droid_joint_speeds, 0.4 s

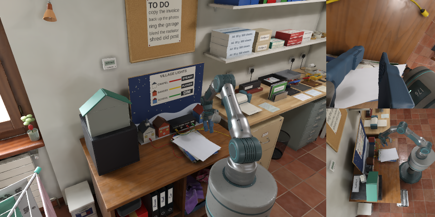R joints 10 54 85 -9 60 -111, 566 -132 84, -34 -8 -94, -90 -27 35, 40. Torso joints 191. Base. Camera -660 641 1106, 82 -26 -50, -31 -95 -1

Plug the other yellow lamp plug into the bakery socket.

[0.16, -0.13, 0.40, -0.52, -0.51, -0.89, 0.56, 0.000, 0.000, 0.000, 0.000]
